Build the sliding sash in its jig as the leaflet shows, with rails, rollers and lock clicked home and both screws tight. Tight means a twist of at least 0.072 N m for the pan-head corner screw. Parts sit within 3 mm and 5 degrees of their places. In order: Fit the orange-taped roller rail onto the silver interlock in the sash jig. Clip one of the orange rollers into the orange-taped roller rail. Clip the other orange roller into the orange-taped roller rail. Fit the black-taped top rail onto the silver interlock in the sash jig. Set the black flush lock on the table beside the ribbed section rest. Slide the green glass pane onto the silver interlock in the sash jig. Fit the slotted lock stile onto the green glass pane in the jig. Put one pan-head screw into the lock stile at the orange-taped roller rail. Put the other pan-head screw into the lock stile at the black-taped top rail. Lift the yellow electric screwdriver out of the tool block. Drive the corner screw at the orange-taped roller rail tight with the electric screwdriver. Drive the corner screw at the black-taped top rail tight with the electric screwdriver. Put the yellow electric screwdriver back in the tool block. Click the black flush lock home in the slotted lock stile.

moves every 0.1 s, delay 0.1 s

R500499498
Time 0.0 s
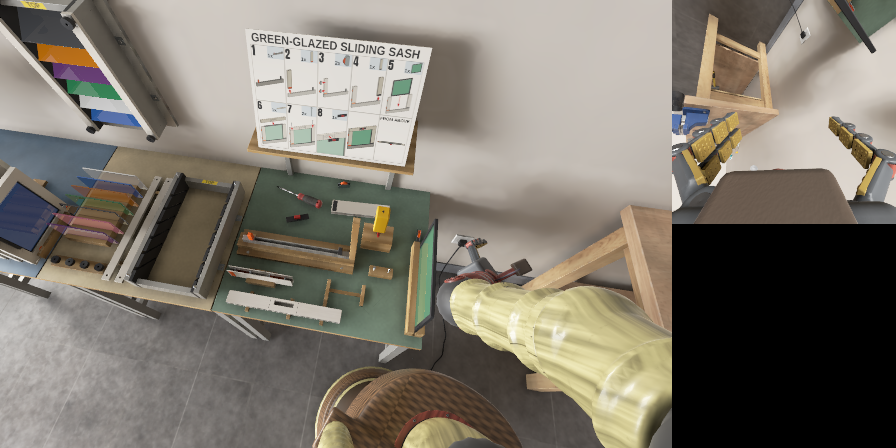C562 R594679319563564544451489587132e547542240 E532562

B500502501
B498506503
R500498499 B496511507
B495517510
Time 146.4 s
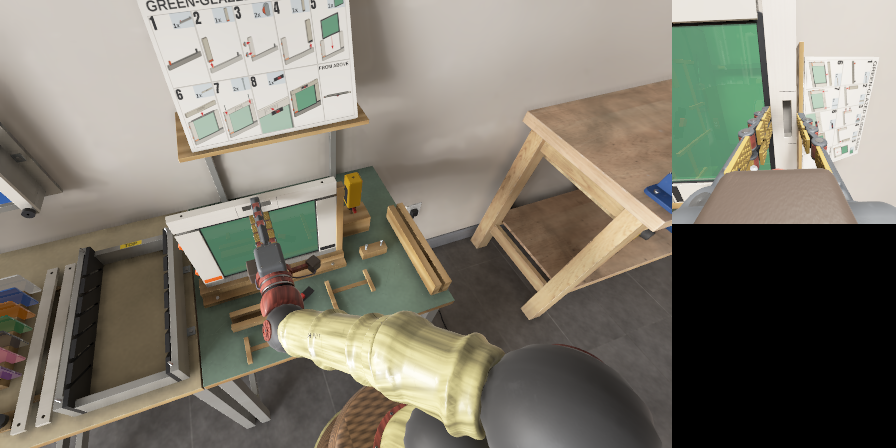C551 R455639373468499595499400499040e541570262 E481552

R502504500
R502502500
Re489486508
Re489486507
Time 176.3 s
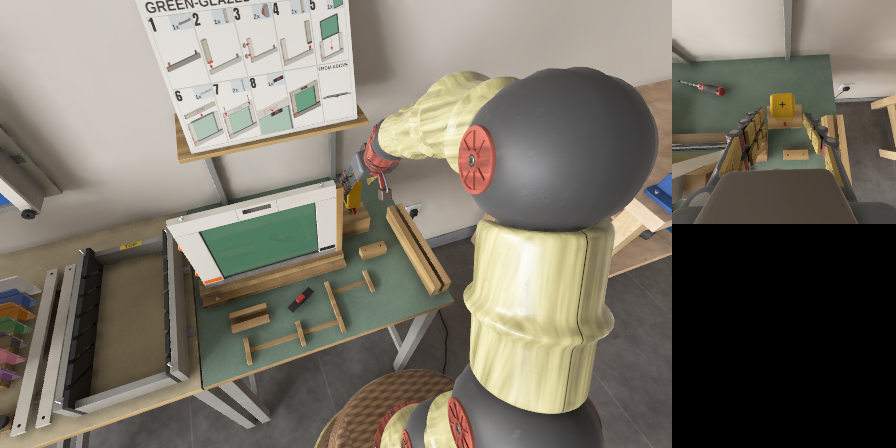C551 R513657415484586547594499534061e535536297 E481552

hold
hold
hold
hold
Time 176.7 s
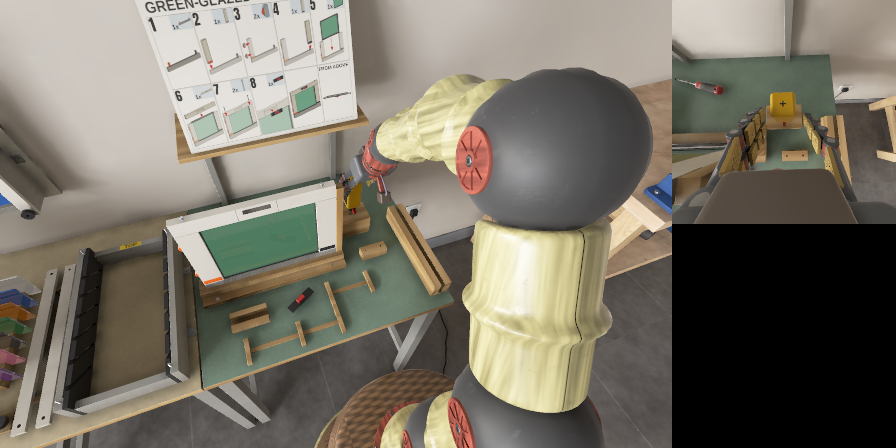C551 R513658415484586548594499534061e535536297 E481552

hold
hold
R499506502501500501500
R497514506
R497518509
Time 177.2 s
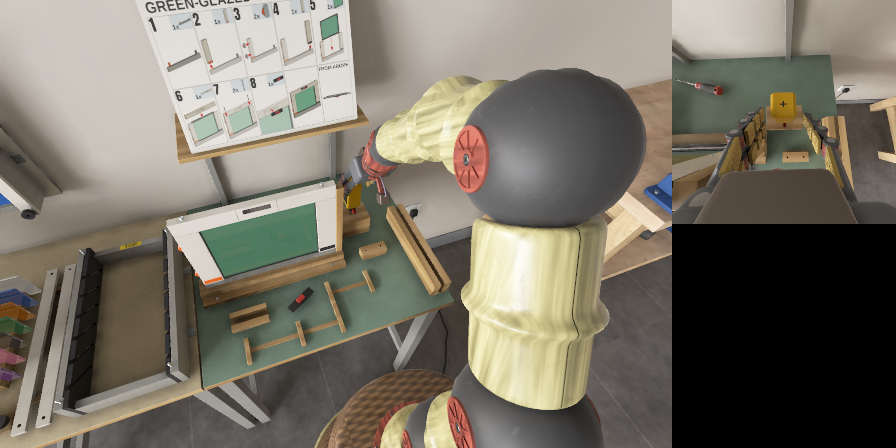C551 R513660416484586548594499534061e534537298 E481552

R496518510
R497518509501501501500
R497517509
R498514507
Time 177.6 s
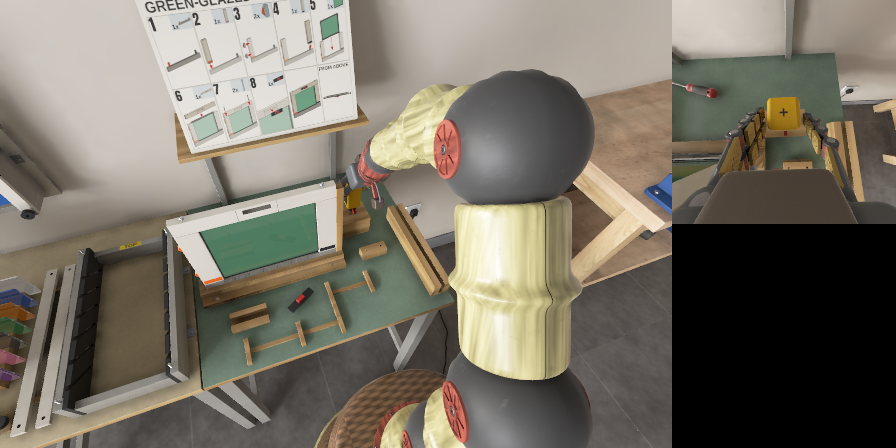C551 R511669420483586549594500533061e533541306 E481552

R498511506
R499505503
hold
hold
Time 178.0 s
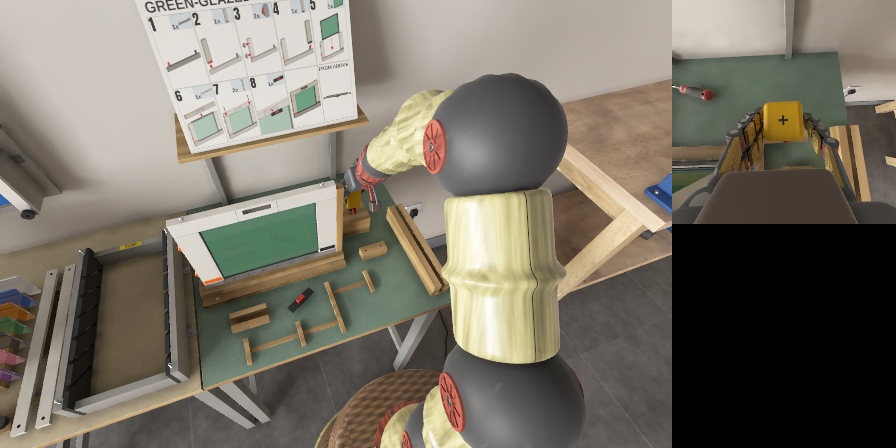C551 R510673422483586549594500533062e532544310 E481552

R501498499500500500460
R500499499500500500460
R500499499500500500460
hold
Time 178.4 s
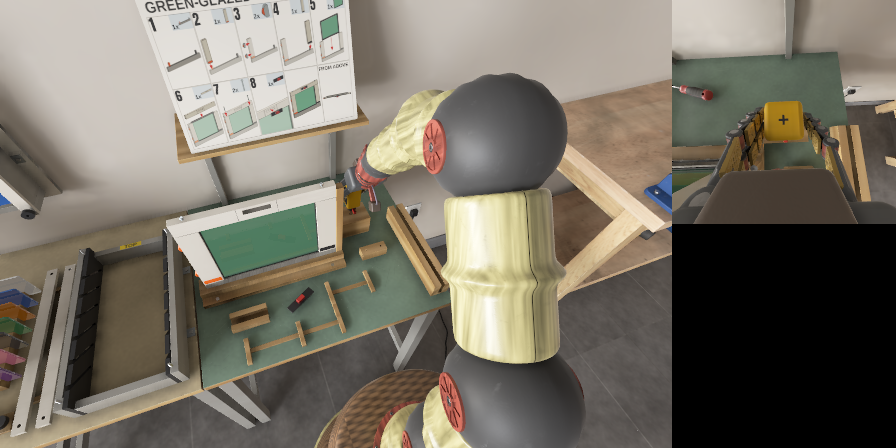C551 R510673422483586549594499533061e532544310 E481552

R501498499500500500460
R501498499500500500460
R501498499500500500460
R501499499500500500490
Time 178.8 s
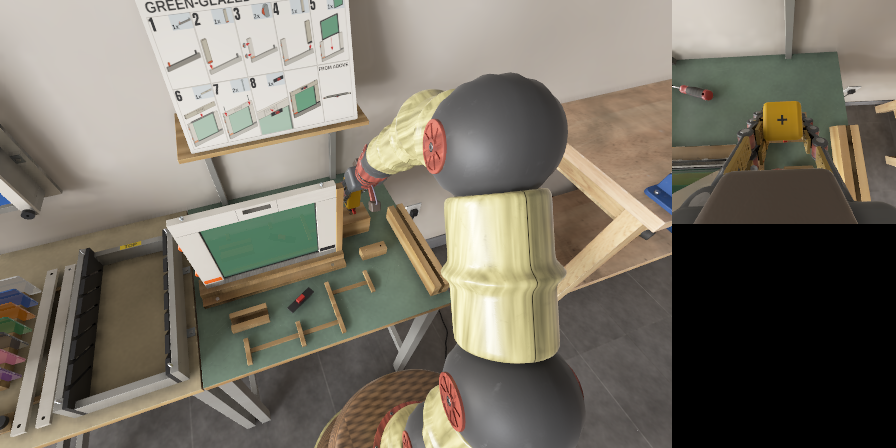C551 R510673422483586549594499533041e532544310 E481552

R501499499500500500490
R501499499500500500490
R501497499
R501489499
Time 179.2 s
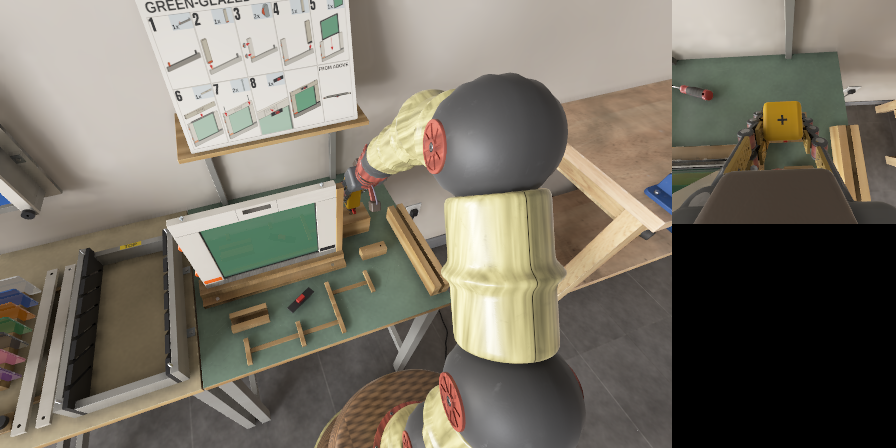C551 R510673423483586549594499533041e532544310 E481552

R501480499
R501472499
R501470498
R500467499
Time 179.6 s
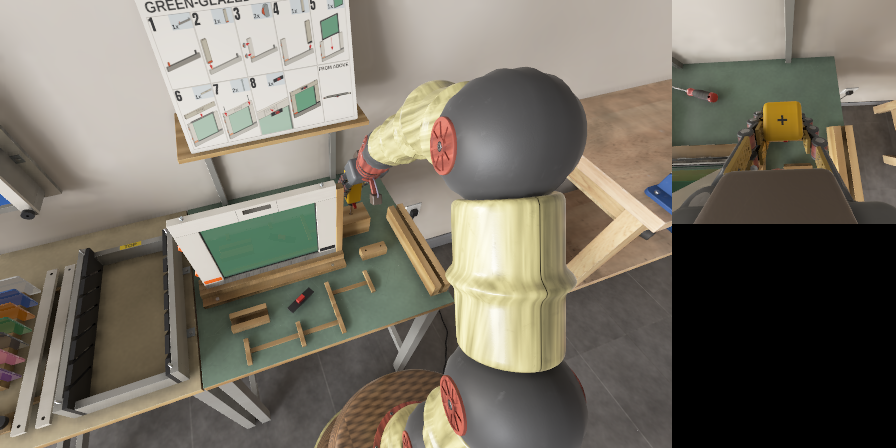C551 R510665422483586549594499533041e533541307 E481552

R500466500
R498466499
R494467496500499500500
R483470491500498500500
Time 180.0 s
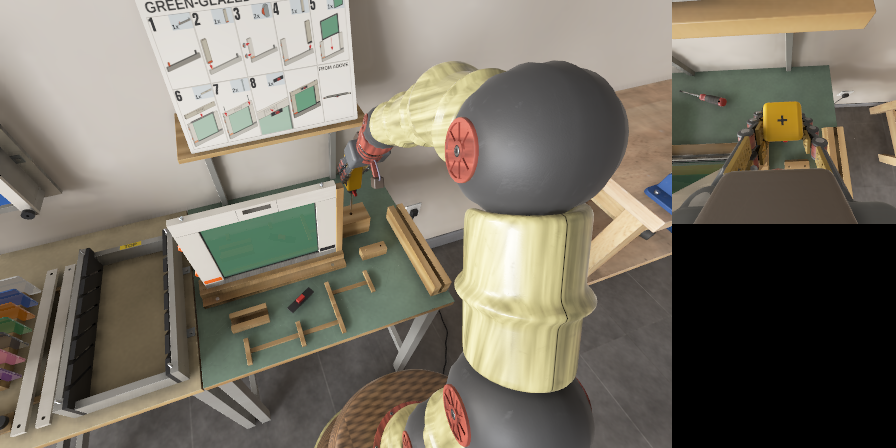C551 R510652422483586549594499533041e534537300 E481552

R472472486500497501500
R465473482500497501500
R462471480500497501500
R462470479500496500500
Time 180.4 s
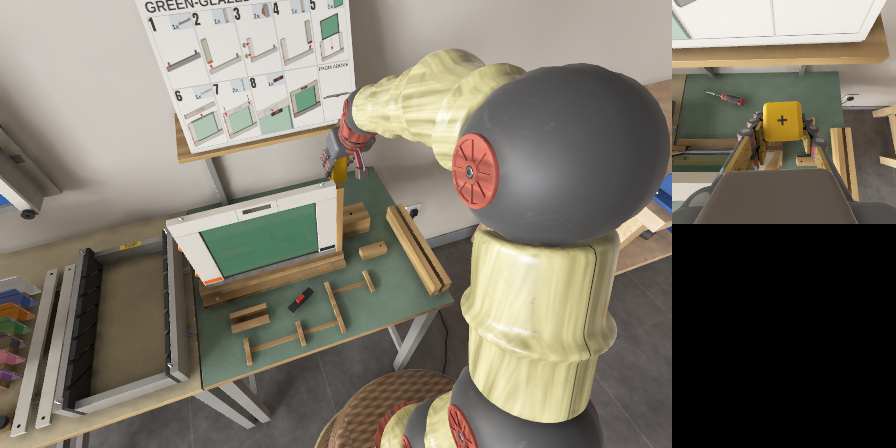C551 R497640416481586548593500537041e532533292 E481552

R462470479500496501500
R462471479500496501500
R462471480500496501500
R462471480500497501500
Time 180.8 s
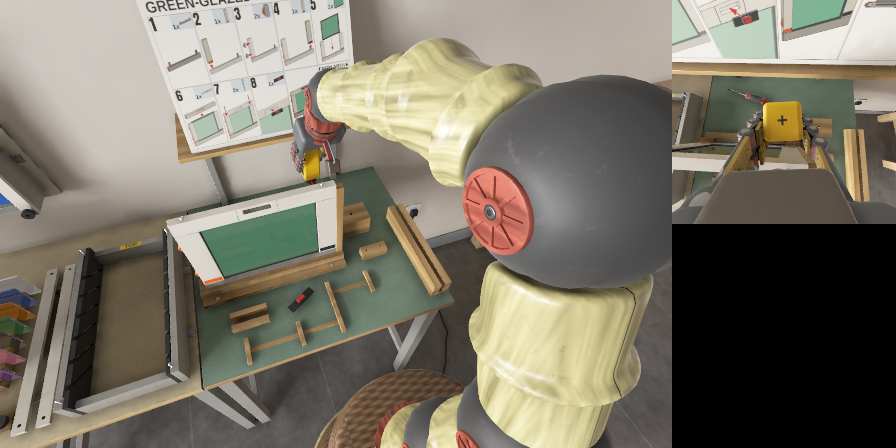C551 R480628407479586547591500542041e531531284 E481552

R462470479500497501500
R462470479500496501500
R463470479500496501500
R463470479501497501500
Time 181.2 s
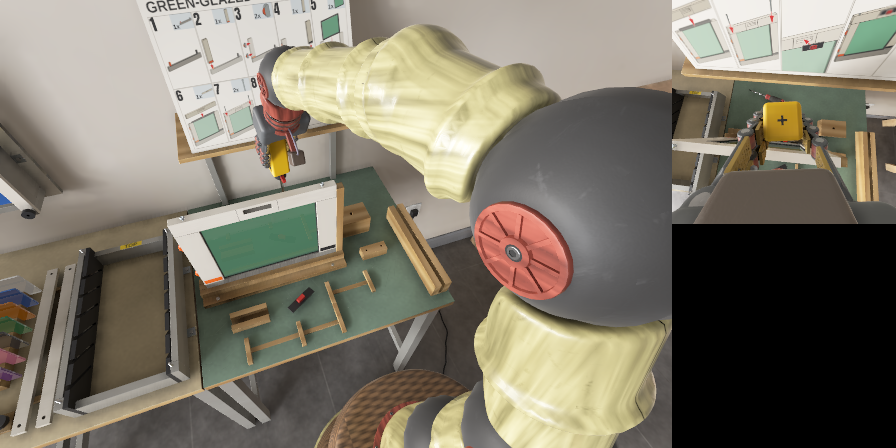C551 R463616398476585546589500546041e530529279 E481552

R463471478501497501500
R462471477500497501500
R463470477500497501500
R463471477500497501500
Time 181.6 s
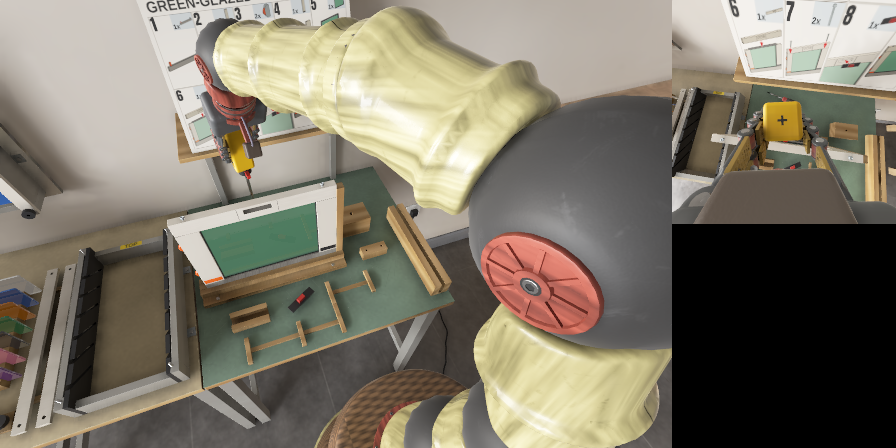C551 R446604389474585546587500549041e529528276 E481552

R464473476500496501500
R464474475
R464475473500497500500
R466478471499497500500
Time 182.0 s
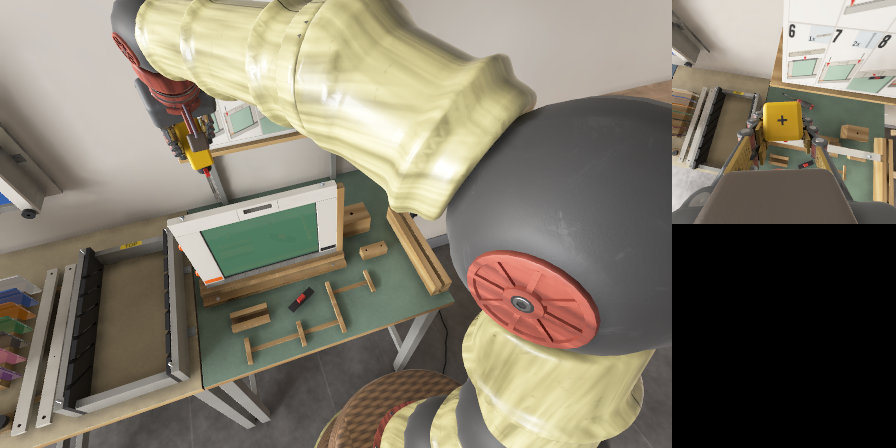C551 R429593378472585545585500553041e526528276 E481552

R470483471499497500500
R478489477499497500500
R486496484
R494504491
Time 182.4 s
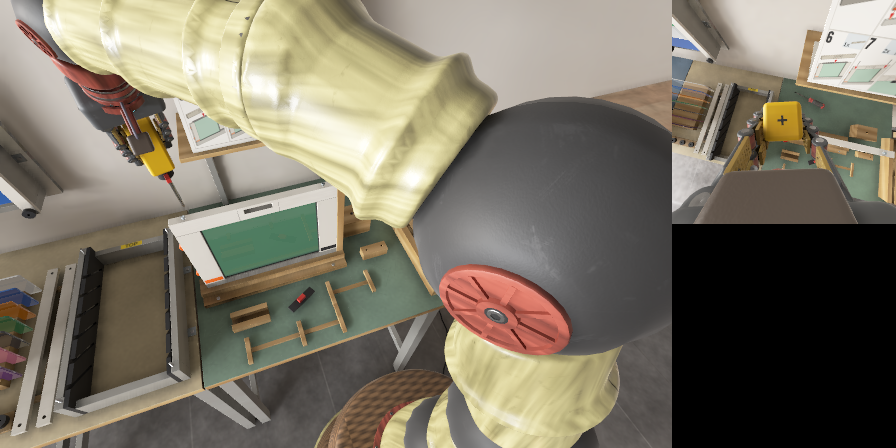C551 R417588368471586543583499556041e523528276 E481552

R499509497
R502506499
R502500499
hold
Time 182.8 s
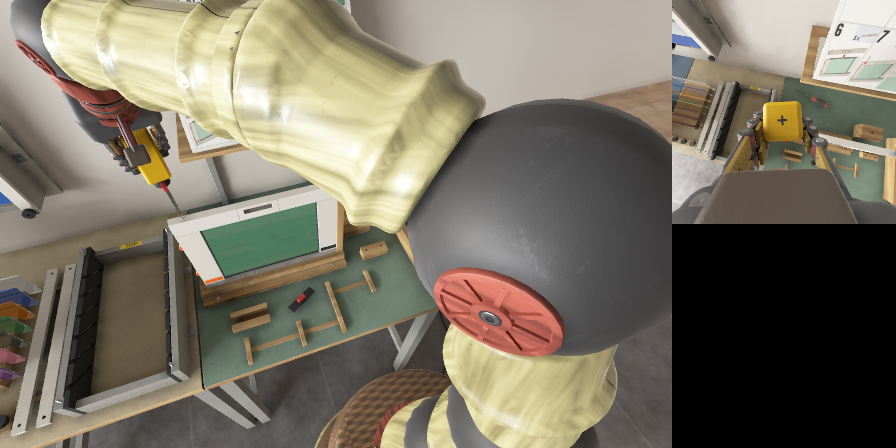C551 R416591366471586542582500557041e522529276 E481552

hold
hold
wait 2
R503497499
hold
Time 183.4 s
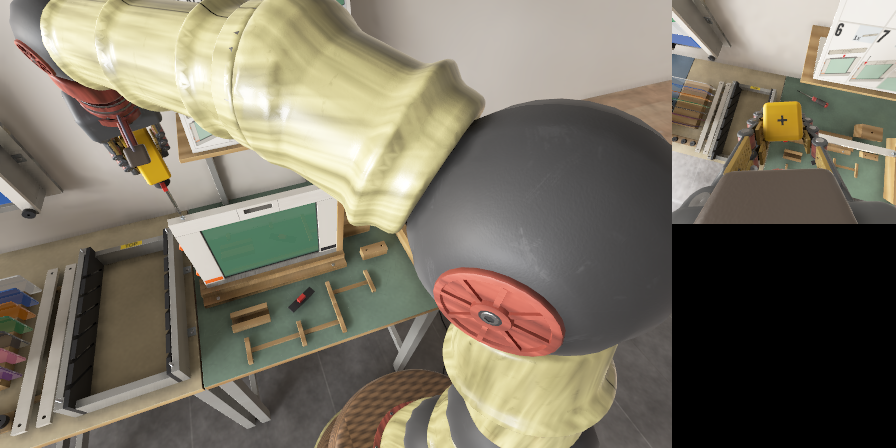C551 R416591366471586542582500557041e522529276 E481552

hold
hold
R502499499499500501500
R503500499
R503501500
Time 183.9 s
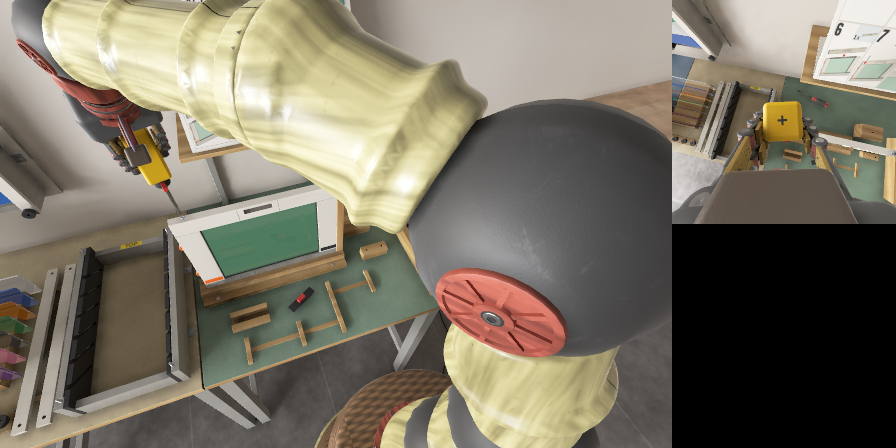C551 R416591366471586542582501557041e522529276 E481552

R502502499
R502503499
R502503499
R502504499
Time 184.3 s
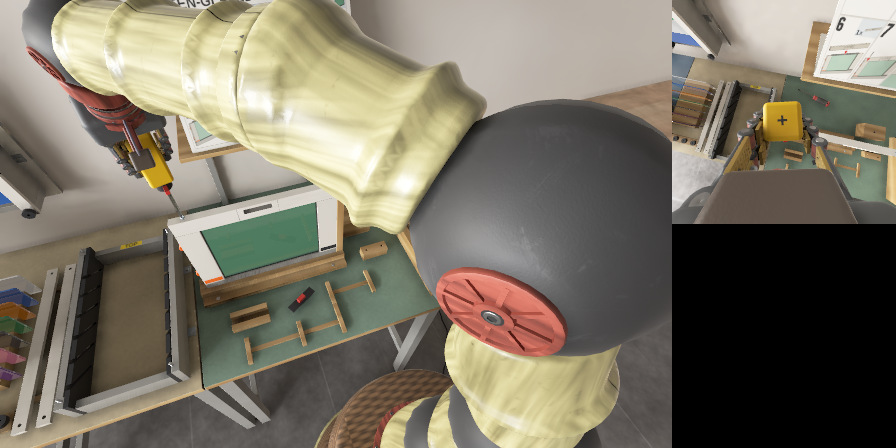C551 R416593366470586541582501557041e522529276 E481552

R501507500
R501508500
hold
hold
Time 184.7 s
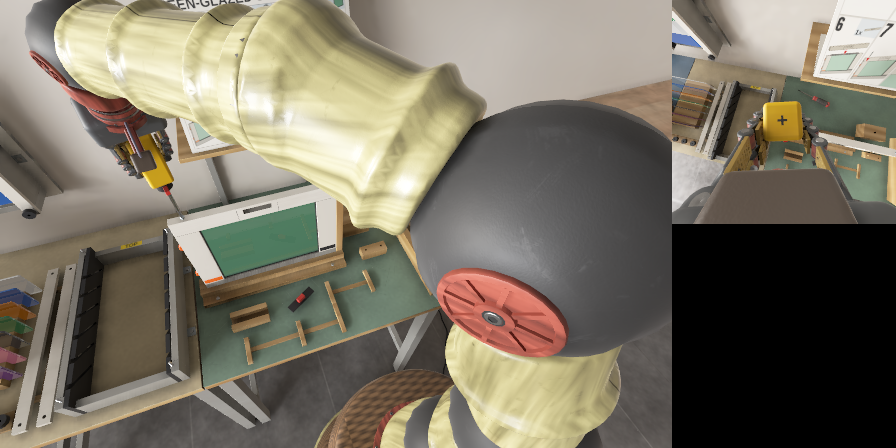C551 R416594367470586542582501557041e521529276 E481552

hold
R501508500
hold
hold
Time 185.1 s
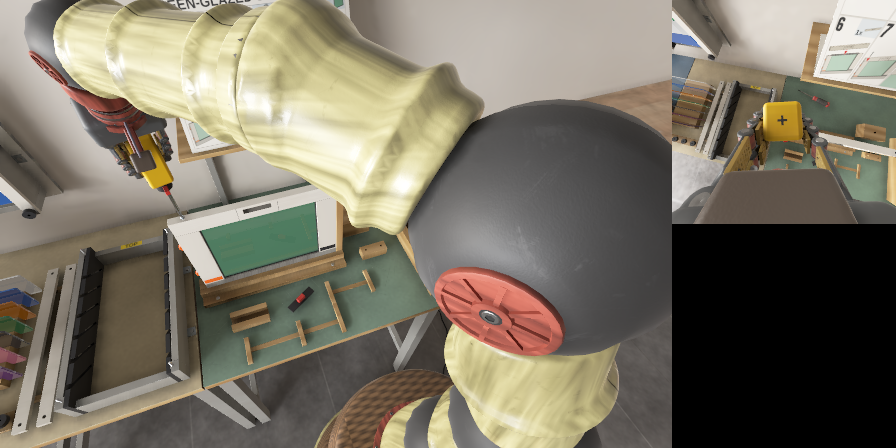C551 R415594367470586542582501557041e521529276 E481552

R501508499
hold
hold
R501508500
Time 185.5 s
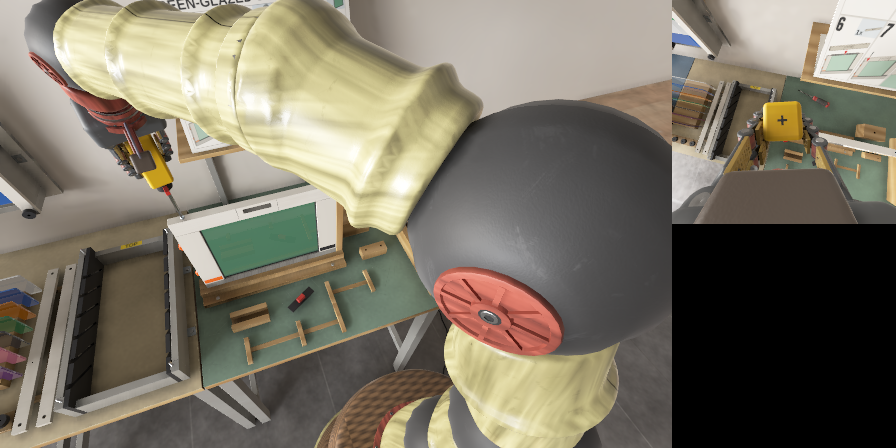C551 R415594367470586542582501557041e521529276 E481552

hold
R501508499
R502508499
hold
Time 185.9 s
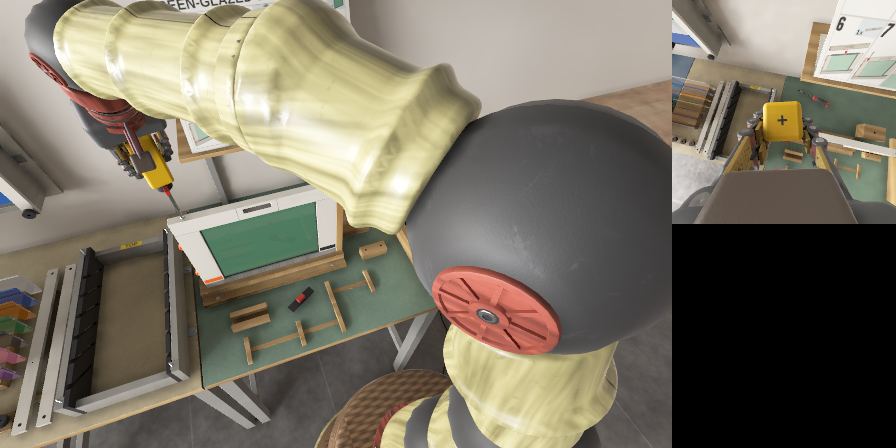C551 R415594367470586542582501557041e521529277 E481552

R501508500
R501508500
hold
R502508499
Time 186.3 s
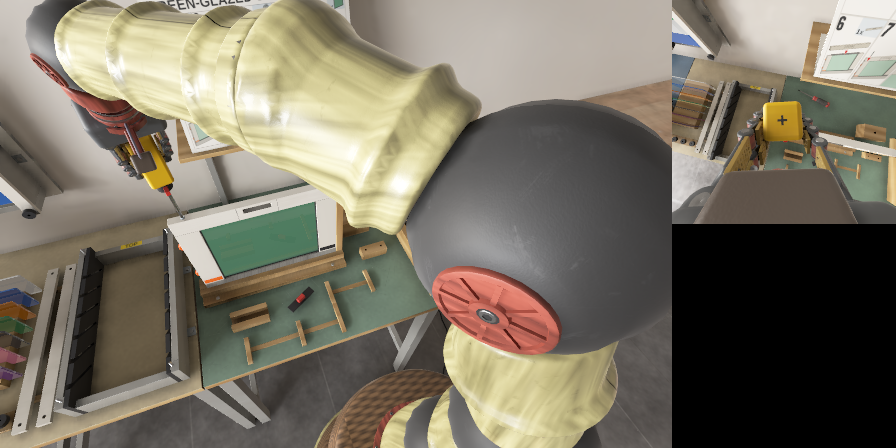C551 R415594367470586542582501557041e521529277 E481552

hold
R501508499
hold
hold
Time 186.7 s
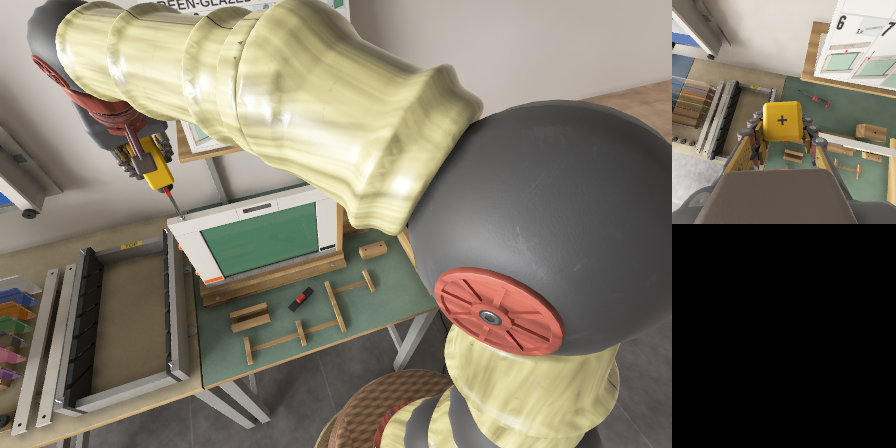C551 R415594367470586542582501557041e521529276 E481552

hold
hold
hold
hold
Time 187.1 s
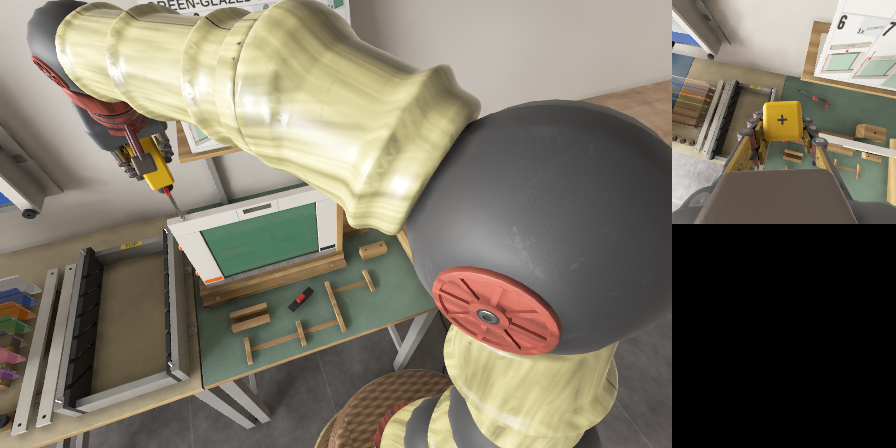C551 R415595367470586542582501557041e521529276 E481552

hold
hold
hold
hold
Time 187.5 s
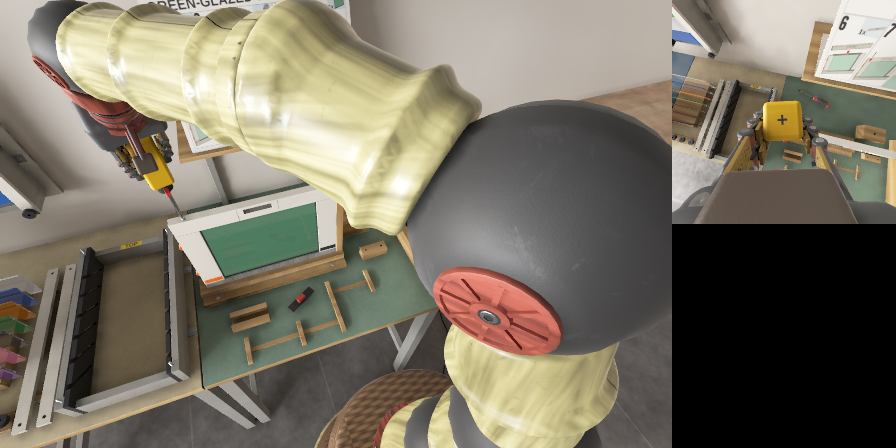C551 R415595367470586542581500558041e521529276 E481552

hold
hold
hold
hold
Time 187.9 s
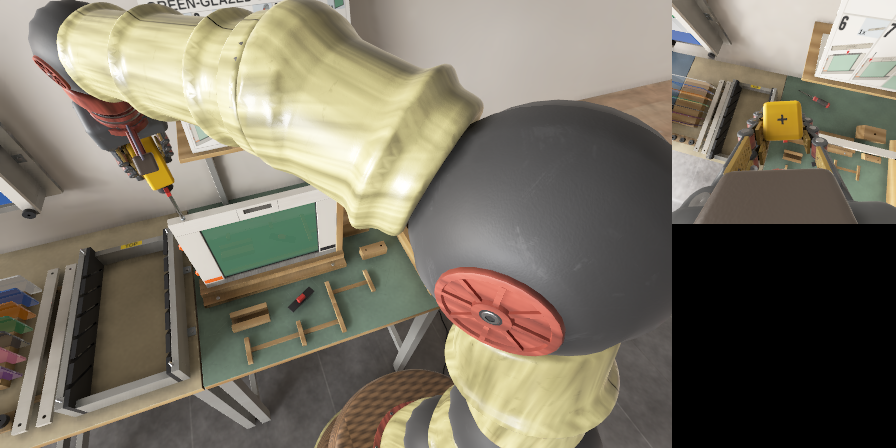C551 R415595367470586542582501558041e521529276 E481552

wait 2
R502502499500501500500
R502498499500500500500
R502497500500498500500
R502497499500497500500
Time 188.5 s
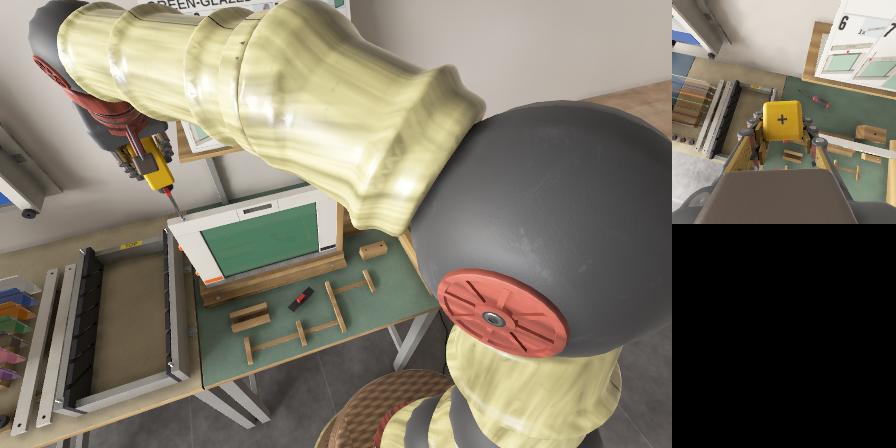C551 R416595366470586542581501558041e522529276 E481552

R502496499501497501500
R502495499501498501500
R502489499500498501500
R502482499500498500500
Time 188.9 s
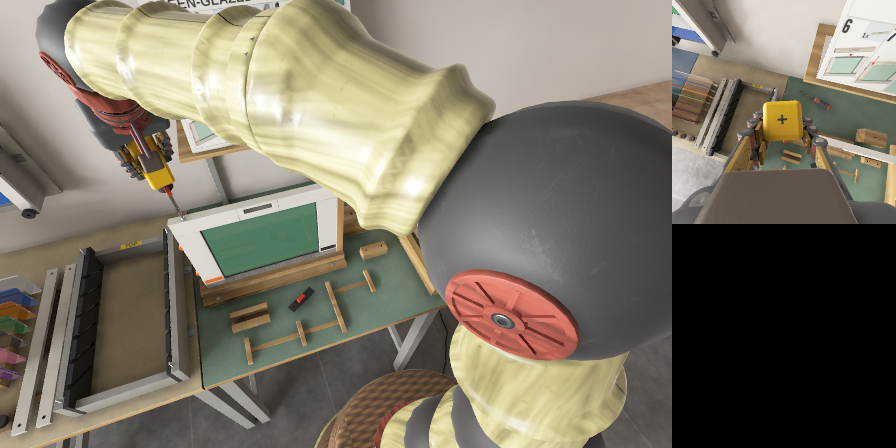C551 R416594366468585541579501561041e523529275 E481552

R502480499
R504483499
R513489503
R524494508
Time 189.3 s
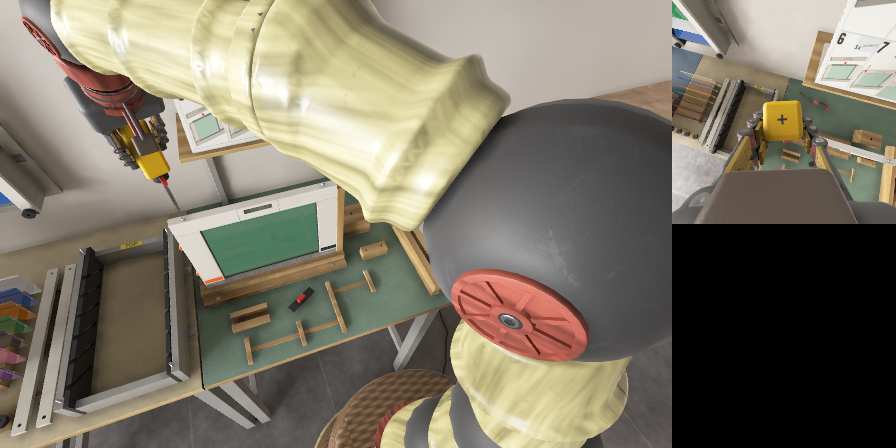C551 R417588367467586540578500562041e524528275 E481552

R537496512
R547497515500501500500
R551497516500502500500
R551497516500502500500
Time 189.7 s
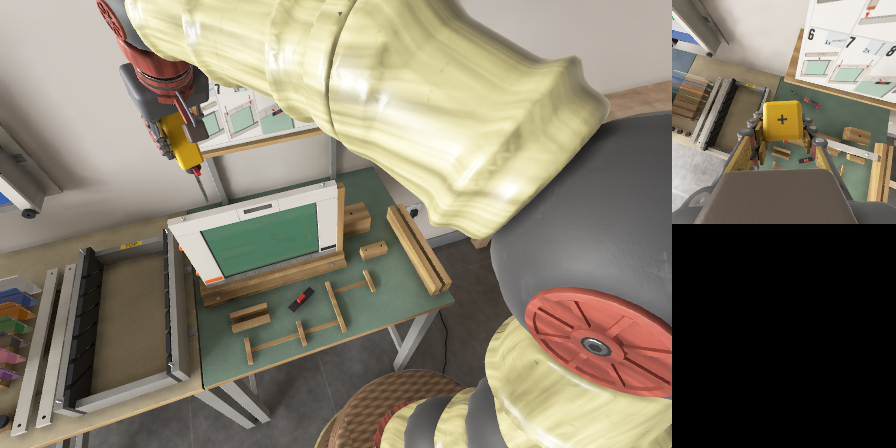C551 R433587372467585540578501562041e531527271 E481552

R550497517500502499500
R550497517500502499500
R551497516500502499500
R552498515501502499500
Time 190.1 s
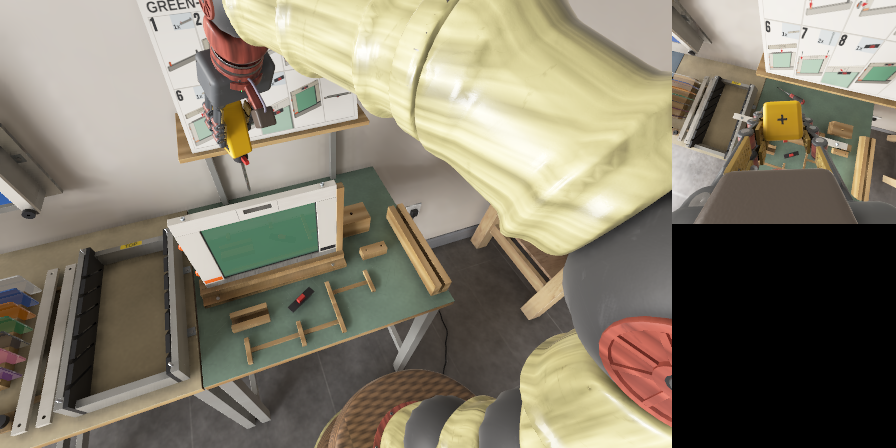C551 R455587380468585541580501560041e537527266 E481552

R552497515501503499500
R551497515
R549497516501502500500
R546498514501502500500
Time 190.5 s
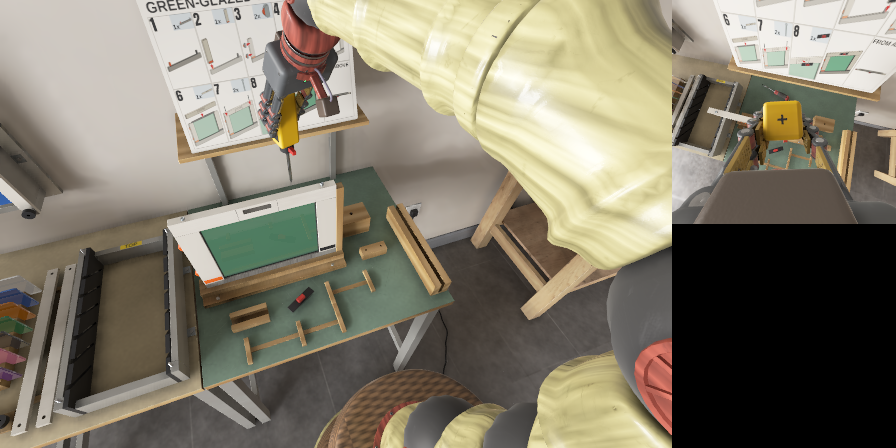C551 R476586387469585542581501558041e539527262 E481552

R537501510501502499500
R525503506
R513508503500501499500
R505510501
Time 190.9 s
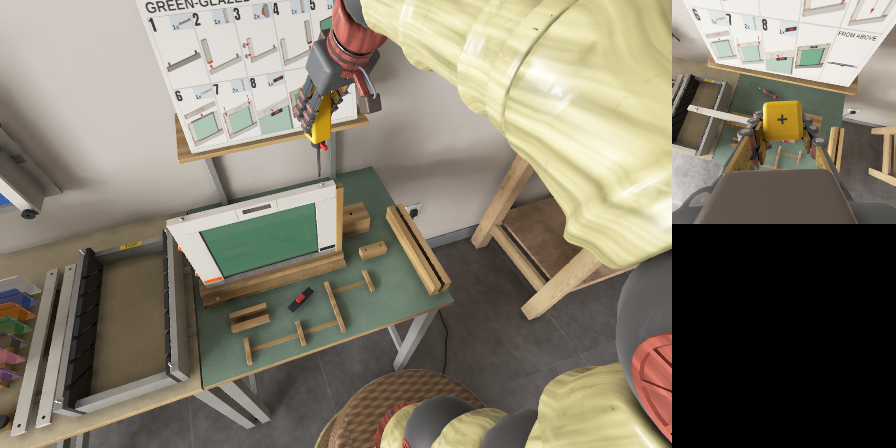C551 R490588392470585544582500557041e539527260 E481552

R501506499
R501500498
hold
hold
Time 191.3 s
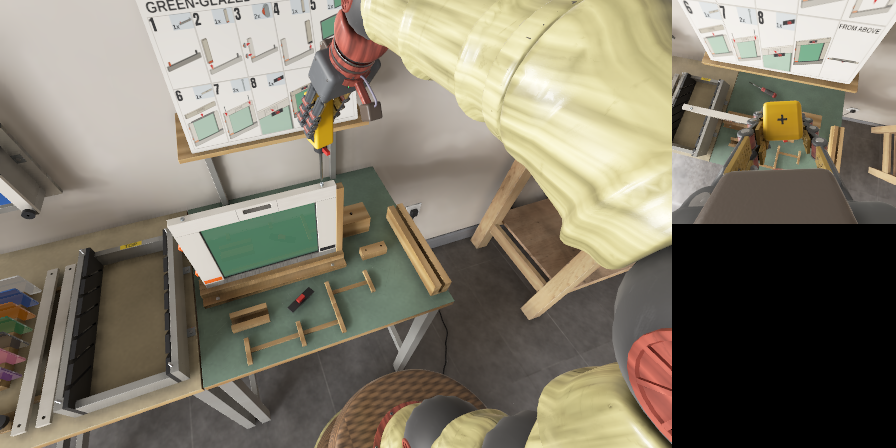C551 R490591392471585544583500556041e539527261 E481552

R501499500
R501501500499500500500
R501502500
R502502499
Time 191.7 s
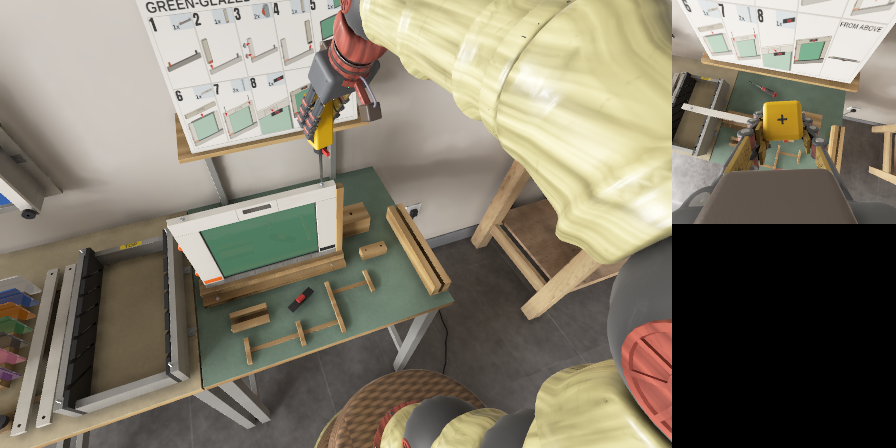C551 R490592392471586543583500556041e539527261 E481552

R502503499
R502503499
R502504499
R501507499
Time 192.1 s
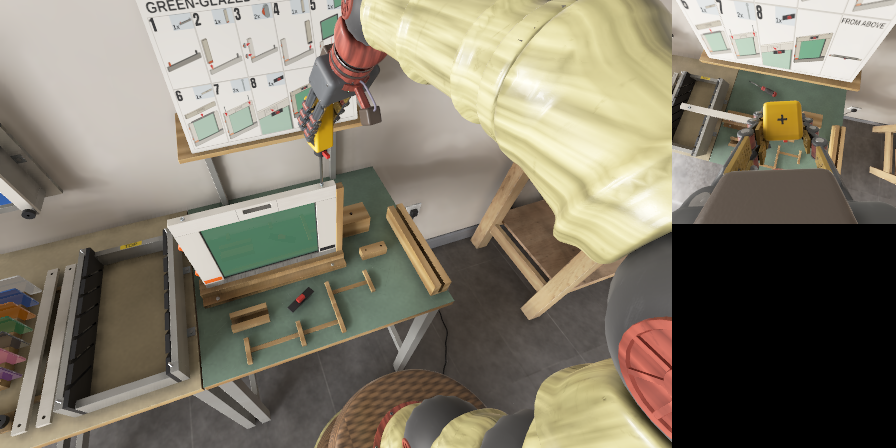C551 R490594392470585543583500556041e539527262 E481552

hold
hold
R501508501
hold
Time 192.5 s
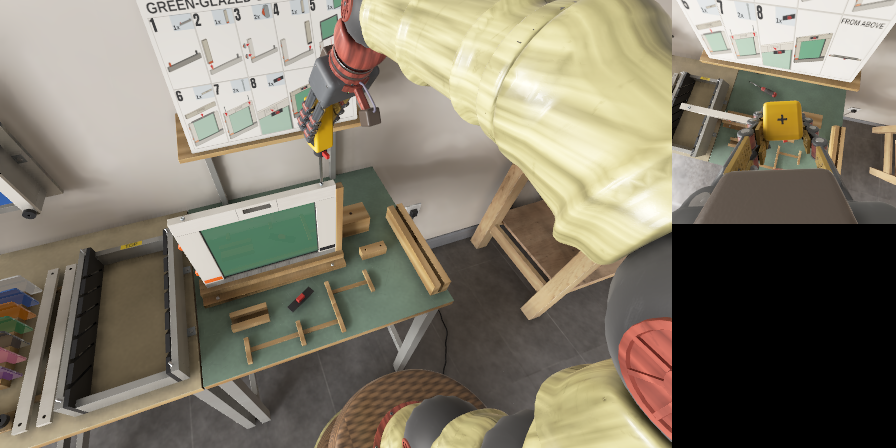C551 R490594393470585543583500556041e539527262 E481552

hold
R501508499
hold
R501508499
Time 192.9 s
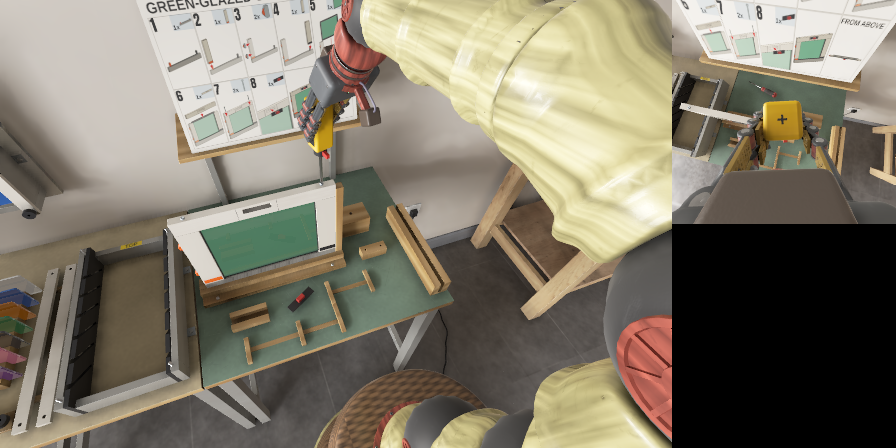C551 R490594393470585543583500556041e539527262 E481552

hold
hold
R501508499
R501508499
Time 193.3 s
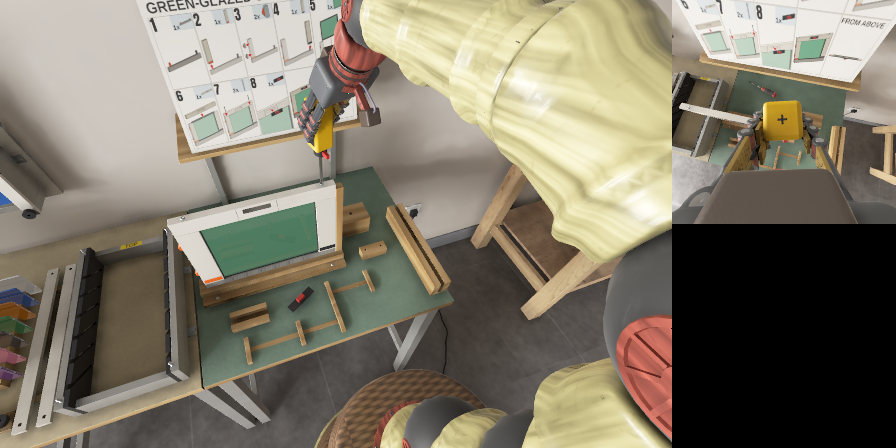C551 R490594393470585543583500556041e539527262 E481552

hold
hold
hold
R501508499
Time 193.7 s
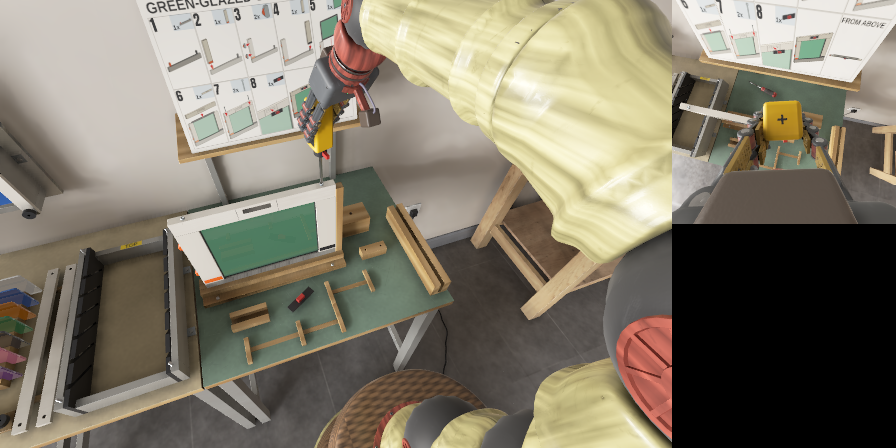C551 R490594393470585543583500556041e539527262 E481552

hold
R501508499
hold
R501508499
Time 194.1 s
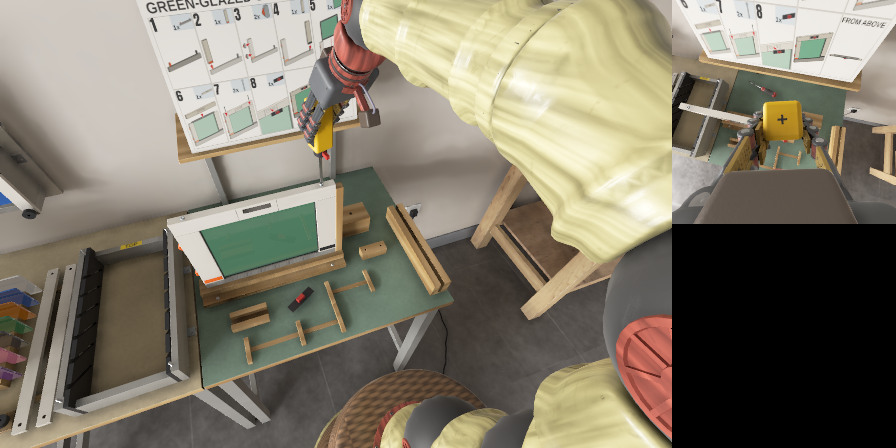C551 R490594393470585544583500556041e539527263 E481552

hold
hold
hold
hold
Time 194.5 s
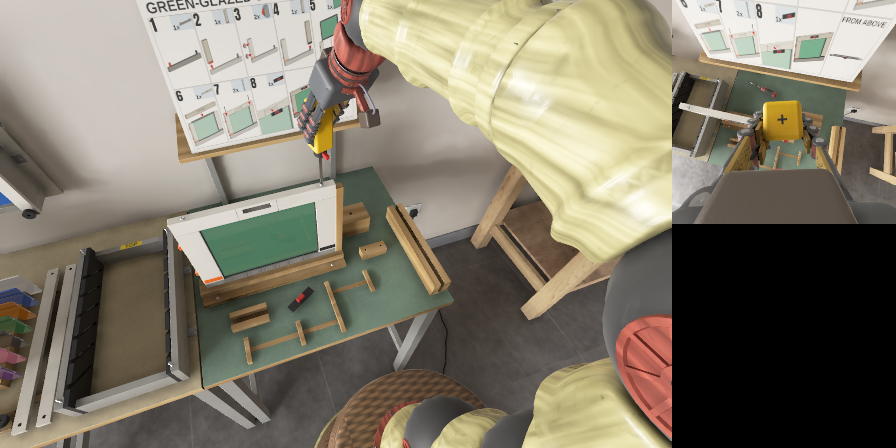C551 R490594393471585543583500556041e539527263 E481552

hold
hold
hold
hold
